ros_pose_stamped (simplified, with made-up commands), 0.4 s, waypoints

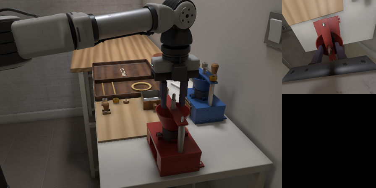R 855 -42 1023, 0 -1 -100, 97 26 0, 40. Camera 810 -624 1328, -6 90 -44, 100 6 -1
pose: {position: {x: 0.8555, y: -0.0425, z: 1.0230}, orientation: {x: 0.608, y: 0.794, z: -0.002, w: 0.002}}
gripper: {position: 0.0398}

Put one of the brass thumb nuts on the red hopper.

pose: {position: {x: 0.8561, y: 0.0095, z: 1.0791}, orientation: {x: 0.521, y: 0.854, z: -0.001, w: 0.002}}
gripper: {position: 0.0338}
